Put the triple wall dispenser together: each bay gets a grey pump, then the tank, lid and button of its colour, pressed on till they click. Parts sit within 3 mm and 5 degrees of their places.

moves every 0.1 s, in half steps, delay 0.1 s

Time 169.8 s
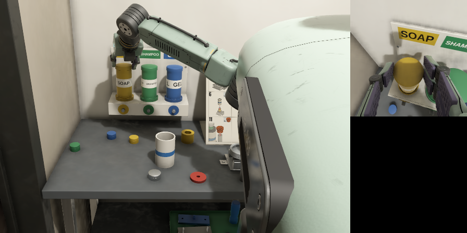C524 R459566510477565572595500530055e545555420

R500540506492502498500
R500546508490502497500
R500550508
hold
hold
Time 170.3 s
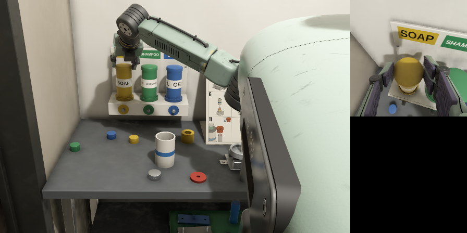C524 R459566510477565572595500530055e545555420

R500540506e496504499
R499528504494500498500
R499518502496500499500
R499510502498500499513
R500508500
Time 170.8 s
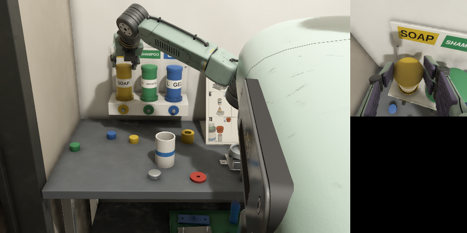C524 R459566510477565572595500530055e545554420

hold
hold
hold
hold
hold
R501492496
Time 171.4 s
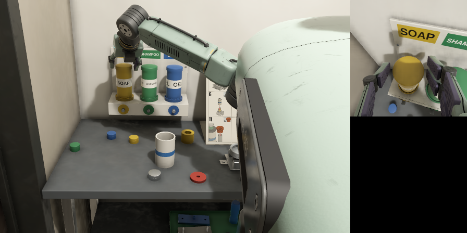C524 R459567510477566572595500530068e546554420

R504482487
R508474473
R512472460
R513490450500502500500
R515518448500504500480
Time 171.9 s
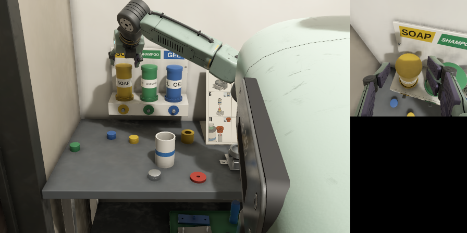C524 R460562504477566572595500530068e550552420

R517550444498504499500e547508510
R516570440498506499500e545514509
R516582440496510499500e537522509
R516586446496510499500
R518592455496510499500
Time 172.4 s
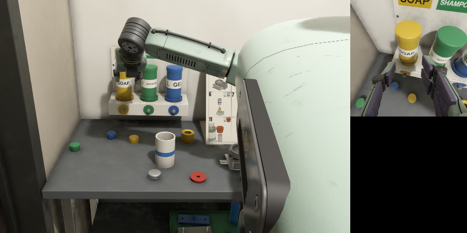C524 R465575488481566573597500525048e562555422

R518598461498510499500
R517594470498510499500
R516592474496510499500e507532506
R513580479496508499500
R508560486498504499500
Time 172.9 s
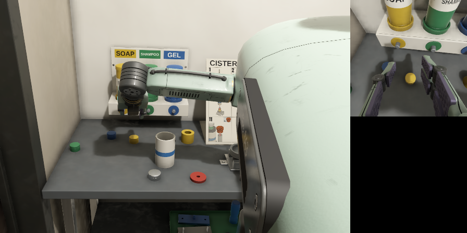C524 R470600478488567573599500516048e567565425

R504542493
R501526502
hold
R500504500
hold
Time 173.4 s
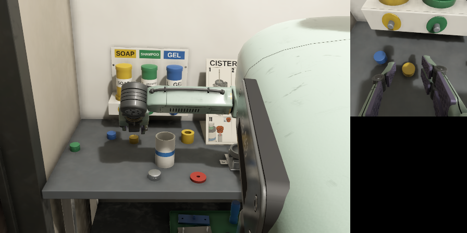C524 R471611477490568573599500514048e567569425

hold
R499502502
R499506504
R500514508
R499522510
R498528512
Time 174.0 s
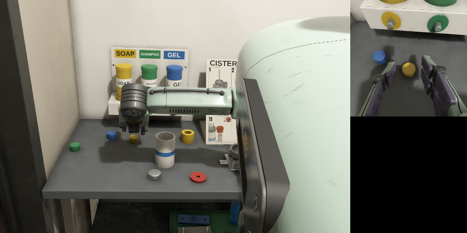C524 R470612478490568573599500514048e567570426

R498530512
R498528512
R499520510
R498514506
R499510502
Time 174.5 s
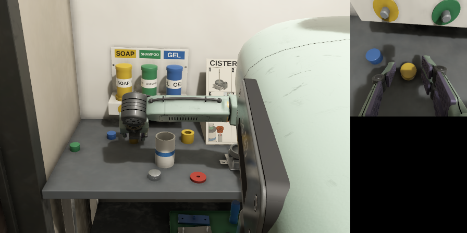C524 R470619481490568573599500514048e566574426

hold
hold
R500500500500502500471
hold
hold
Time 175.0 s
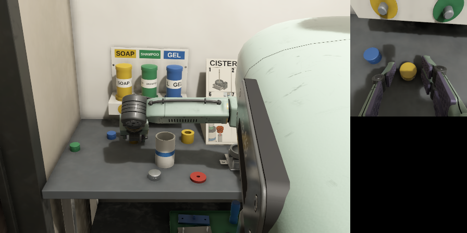C524 R470621481490568573599500513047e566575426

hold
hold
hold
hold
hold
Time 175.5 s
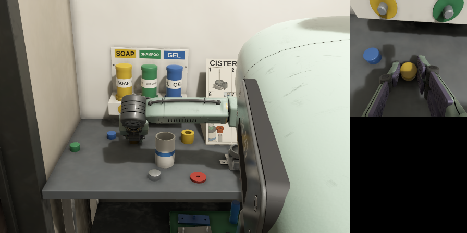C524 R470621481490568573599500513031e566575426

hold
hold
R498488499
R499476498
R500460494501504504500
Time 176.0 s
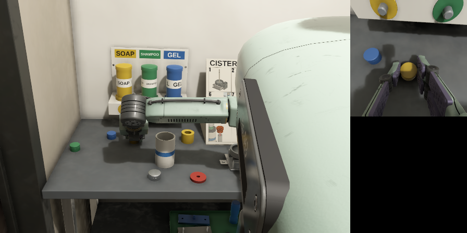C524 R470620481490568573599500513030e566575426

R498448493499510510500e499472498
R495452494497518516500e492478498
R495462494496526522500
R495472496497528524500
R496478499497528524500
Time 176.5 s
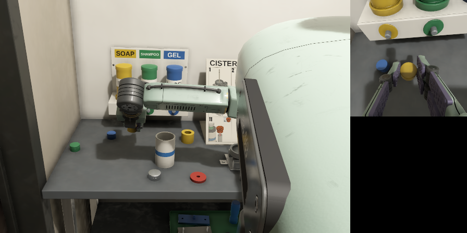C524 R469608480492568573599512500030e564570426

R496482499497528524500
R494482498499528525500
R494484498499528525500
R494484500499528525500
R494488500499528525500
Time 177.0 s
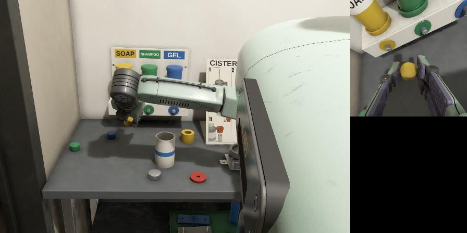C524 R468603479495568573590534474030e560572426

R492488498499528525500
R492488500499528525500
R492488500499528525500
R492492500499528525500
R494494500499526525500
